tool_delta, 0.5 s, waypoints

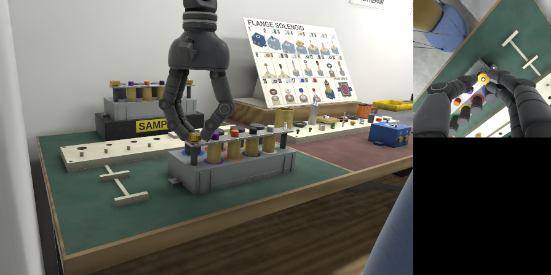R -14 145 546, 0 100 0, -95 0 31, 17, tips 0 -21 176, 15 19 177, -15 19 178. Base. Camera 268, 1 28 96, 100 -4 0

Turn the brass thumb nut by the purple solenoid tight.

R498500496500500411504t500497500i500502500m500503499 B500500500
